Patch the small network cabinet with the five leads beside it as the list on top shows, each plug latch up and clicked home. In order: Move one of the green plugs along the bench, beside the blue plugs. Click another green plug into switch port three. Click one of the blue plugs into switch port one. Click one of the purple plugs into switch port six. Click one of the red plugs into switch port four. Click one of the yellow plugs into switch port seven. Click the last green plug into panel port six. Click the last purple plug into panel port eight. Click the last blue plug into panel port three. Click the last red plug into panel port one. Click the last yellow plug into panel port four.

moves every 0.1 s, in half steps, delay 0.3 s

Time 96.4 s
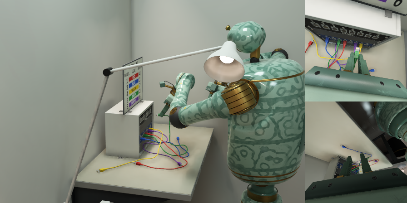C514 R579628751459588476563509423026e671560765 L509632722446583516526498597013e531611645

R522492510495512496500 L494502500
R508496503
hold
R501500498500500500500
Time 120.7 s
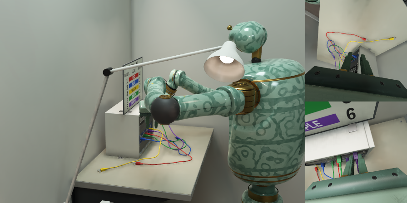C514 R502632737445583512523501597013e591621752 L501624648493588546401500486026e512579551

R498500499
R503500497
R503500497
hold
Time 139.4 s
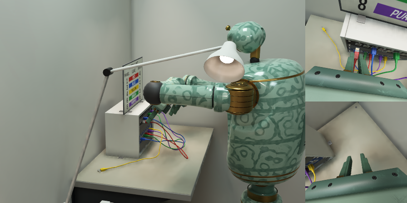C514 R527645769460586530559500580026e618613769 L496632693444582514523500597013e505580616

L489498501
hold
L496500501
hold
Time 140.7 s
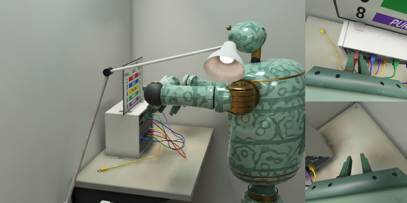C514 R528644768460586530559500580026e618613769 L490632694446583514524499597013e505582616

hold
hold
L484500503
L491500501
L498500499
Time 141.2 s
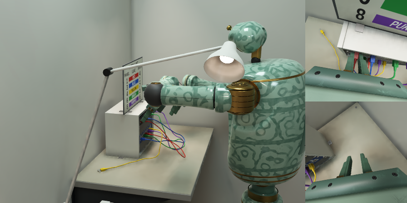C514 R528644768459586530559500580026e618613769 L490632694446583514523499597013e505582616

L503500499
L505500497
hold
hold
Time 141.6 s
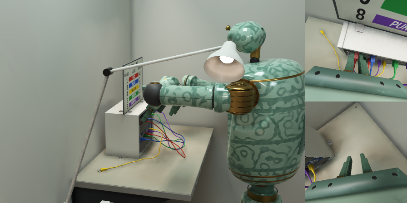C514 R527645769460586530559500580026e618613769 L490632694445582514523499597013e504581616

L504500499498500499510
L505500497498500499504
hold
L501498498
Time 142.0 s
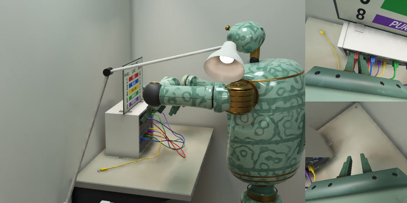C514 R527645769460586530559500580026e618613769 L490632694444582514523499597013e504581616

hold
hold
hold
L503492499
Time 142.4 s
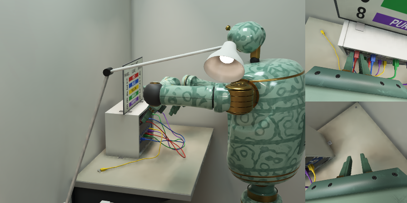C514 R527645769460586530559500580026e618613769 L491632694444582514523499597017e504581616

L505482497
L511472493500498500500
L514464484500494500500
L508462465500484500500
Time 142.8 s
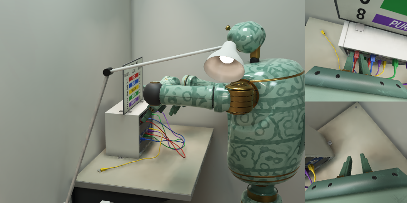C514 R527645769460586530559500580026e618613769 L491630693444582514523499597017e504580616

L495466446500474500506
L476480428500464500500
L454492417500456500503
L438498416498454499500
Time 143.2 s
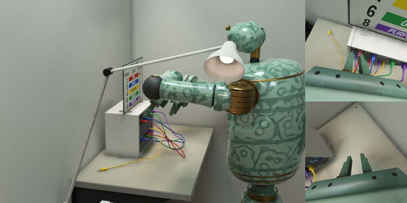C514 R527645769460586530559500580026e618613769 L492623686443582508512499599023e504572612

L428504419498454499500
L429520429498458499500
L433536441498466499500
L440556454500472500500
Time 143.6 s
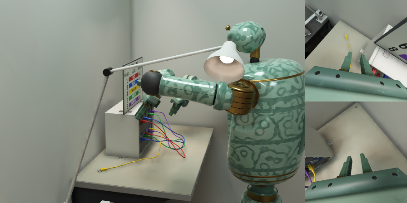C514 R527645769460586530559500580026e618613769 L480622668444582488478499598026e502568603

L445572464499476502500
L447584469499480502500
L451588475500484500500
L455588476500484500500
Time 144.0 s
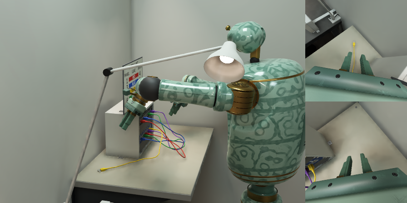C514 R527645769460586530559500580026e618613769 L465634658449582475456500590026e501576601

L459586478499486502500
L466574482501490503500
L475558487502494501500
L485540493
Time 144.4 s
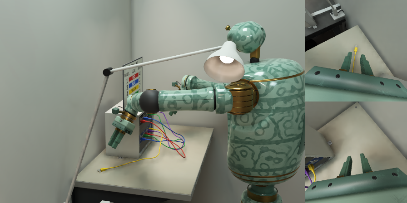C514 R527645769460586530559500580026e618613769 L455654652453582468444501583026e502588603

L494524498
L498510499
hold
hold
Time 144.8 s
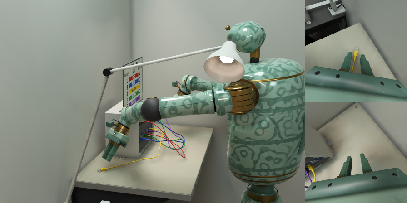C514 R527645769460586530559500580026e618613769 L451664650454582467442500581026e503594605

hold
L499506497
L495516496
L491526495
L487532494
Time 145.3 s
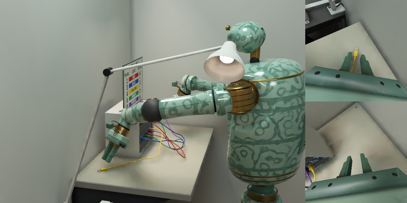C514 R527645769460586530559500580026e618613769 L451665649454582467442500582026e503595605

L491530495499502502500
L497524497
L499516497
L502510501
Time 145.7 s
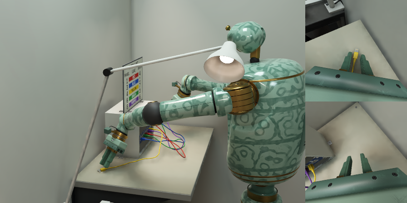C514 R527645769460586530559500580026e618613769 L448671648453582467442500582026e505599607

hold
hold
L500500500501500498474
hold
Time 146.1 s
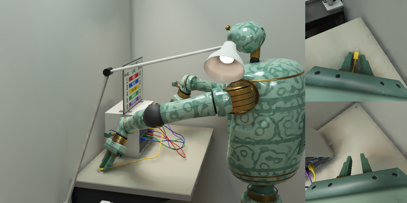C514 R527644769460586530559500580026e618613769 L448674648453582467443500582026e505600607

hold
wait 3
L503492499
L503480499
L506464502502502501500
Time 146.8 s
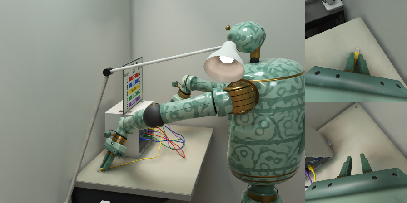C514 R527645769460586530559500580026e618613769 L448674648453582467443500582013e505600607

L517450506503504499500
L530436510502506494500e487456477
L543428517503508492500
L554422522505510491500
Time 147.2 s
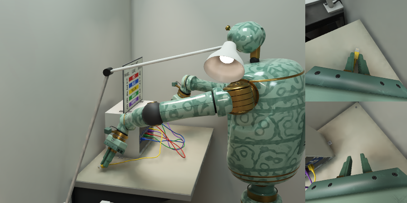C514 R527645769460586530559500580026e618613769 L450666649453582469444499583013e503596604

L559424524506510489500
L564422524504512489500
L563422526504512489500
L565422526504512489500
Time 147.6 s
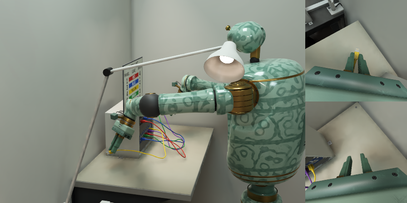C514 R527645769460586530559500580026e618613769 L461650654456586476451499587013e501586598

L565424526504514489500
L565432533503514491500
L567442540503516491500
L568458548500522494500
